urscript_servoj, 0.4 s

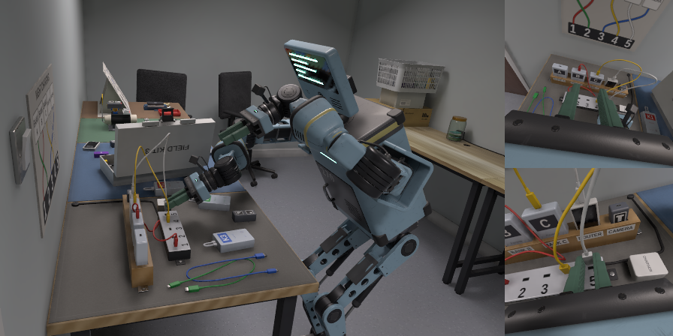R joints 123 -1 -98 67 -147 67 85, 733 57 70, 87 0 -50, 1 -100 1, 15. L joints 144 42 -78 110 -121 86 67, 609 185 320, 87 1 -50, 1 -100 0, 30. Torso joints 320. Base. Camera 917 1169 630, -35 -87 -35, -94 34 9
servoj([2.1554, -0.0231, -1.7168, 1.1692, -2.5632, 1.1731, 1.4771]) # right
rq_move(221) # right
servoj([2.5219, 0.7356, -1.3633, 1.9270, -2.1194, 1.5062, 1.1667]) # left
rq_move(184) # left
set_torso([0.320])
set_base([0.000, 0.000, 0.0000])

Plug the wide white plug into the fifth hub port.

servoj([2.1385, -0.0290, -1.7247, 1.1620, -2.5801, 1.1664, 1.4890]) # right
rq_move(255) # right
